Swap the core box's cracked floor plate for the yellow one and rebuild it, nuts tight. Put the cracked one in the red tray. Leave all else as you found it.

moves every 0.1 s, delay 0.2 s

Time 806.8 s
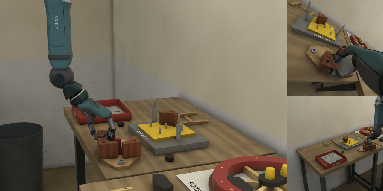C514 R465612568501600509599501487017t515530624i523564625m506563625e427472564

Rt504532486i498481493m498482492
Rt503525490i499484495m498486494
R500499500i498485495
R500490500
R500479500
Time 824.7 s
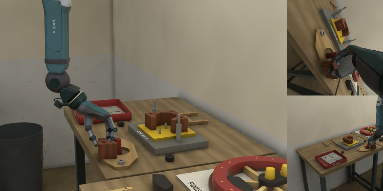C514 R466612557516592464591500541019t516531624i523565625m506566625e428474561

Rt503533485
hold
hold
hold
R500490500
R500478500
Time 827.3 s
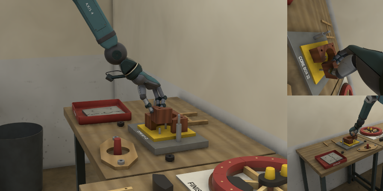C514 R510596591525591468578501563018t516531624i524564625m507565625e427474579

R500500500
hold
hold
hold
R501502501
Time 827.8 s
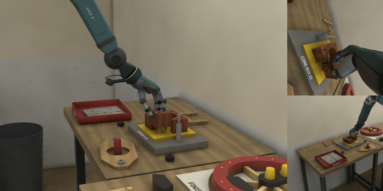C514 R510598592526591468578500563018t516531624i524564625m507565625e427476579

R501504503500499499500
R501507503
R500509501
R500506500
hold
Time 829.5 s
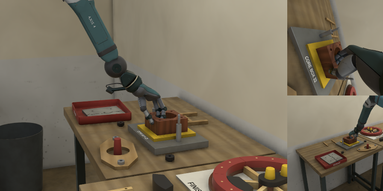C514 R510605593527591468577500563018t515531624i524564625m507565625e429482580

Rt500497500i500504500m500505500
Rt500493500i500509500m500508500
Rt500492500i500509500m500507500
Rt500494500i500504500m500503500
Rt500498500
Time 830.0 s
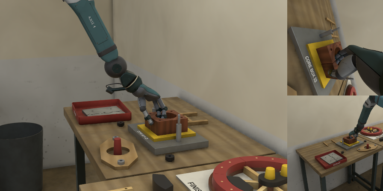C514 R510606593527591468577500563030t515525624i524570625m507571625e429482580

R500494500
R500484500
R497472497501502501500
R492462492503505502500
R487464486505509502500i500500501
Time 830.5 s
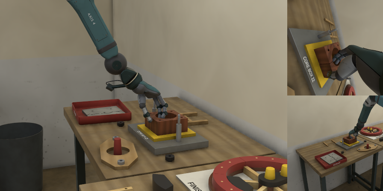C514 R510601593527591468578500563036t515521624i524572625m507573625e429480580

R481478480508512503500
R477492477509514504500
R477498476509515504500
R477499476509515504500
R477500476509516504500
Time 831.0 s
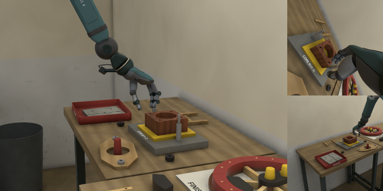C514 R501590584517595475588497547036t515521624i524572626m507573625e423465575

R477500476509516504500
R477500476509515504500
R477501476508515503500
R477504476508516503500
R478514478508515503500
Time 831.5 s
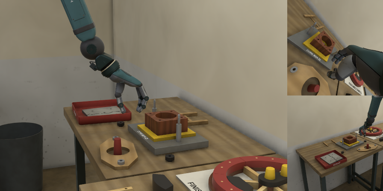C514 R488590573505599488598497520036t515521624i524572626m507573625e420459569

R480527480507514502500
R485535484505511502500
R492536490503506501500
R497527496501502500500
hold
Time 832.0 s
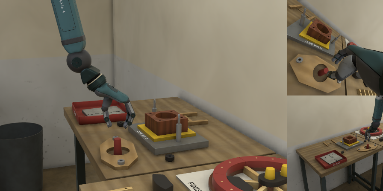C514 R479601564500600500600500497036t515521624i524572626m507573625e422463563

R500502499
R500500499500500500500
R500500500
R500507500
R499518500
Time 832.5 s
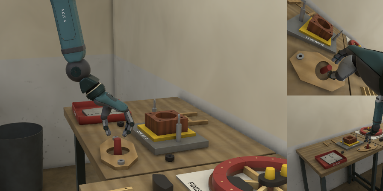C514 R478606563500600500600500496036t515521624i524572626m507573625e426469562

R498521500
R499512500
hold
hold
Rt500511501i500494500m499488500
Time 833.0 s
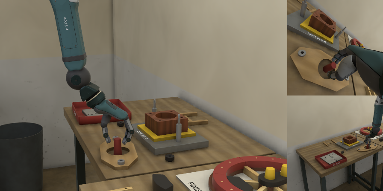C514 R478613564500600500600500496036t515521624i524572626m507573625e428474562

hold
Rt500510500i500493500m500494500
Ri500493500m500496500
Rt500506498i500496499m500497499
Rt501514495i499493497m500492497
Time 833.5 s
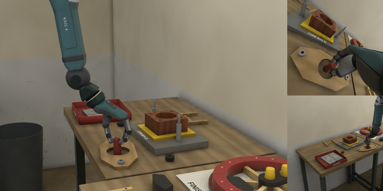C514 R478613563500600500600500496018t515531625i524566626m506563626e428474562

Rt502519494i499492497m500491496
Rt502516495m500492497
Rt502516495i499491498m499491497
hold
Rt501515495i498492497m499492496
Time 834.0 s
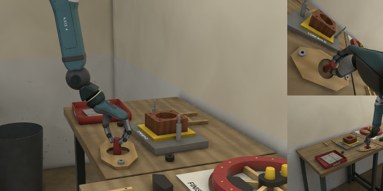C514 R478613564500600500600500496014t515533624i524564625m507562625e428474562

Rt501513496i498494498m500494497
Rt501511497m500495498
R500495500i499495499
R500488500
R500475500
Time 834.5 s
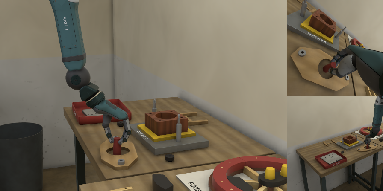C514 R478612564500600500600500496015t515533624i524564625m506561625e428474562

R500460500t501510497i499494498
R502449501
R504446503m500495498
R510451509500498501500t501511496i499494498
R520459518500496501500t501510497
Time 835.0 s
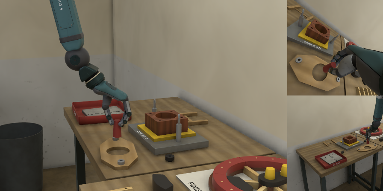C514 R478594564500600500600500496015t515533624i524564625m506561625e421461562

R530470526500494500500
R537483532500493500500t501512496i499493498m500494497
R540493535500493500500t501514496m500493497
R541498537500494500500
R541499537500494500500t501516495i498491498m500492497
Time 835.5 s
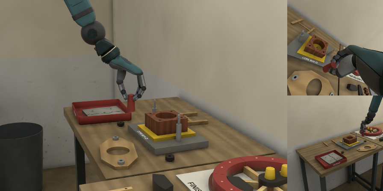C514 R491578575499600500600501505014t515533624i524564625m506561625e414451567

R540500537500494499500t501518494i498490497m499491496
R540503536500495499500t501520493
R539508535501496499500t501518494
R531517528501497499500t502517494i498491497
R519527518500498499500
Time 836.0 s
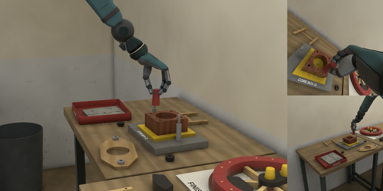C514 R512579593499600500599501515014t515533624i524564625m506561625e422463575

R508526508t502516495m500492497
R502514502
R500503500500500499500t501513496i499492498m500493497
Rt501510497i499494498m501495498
hold
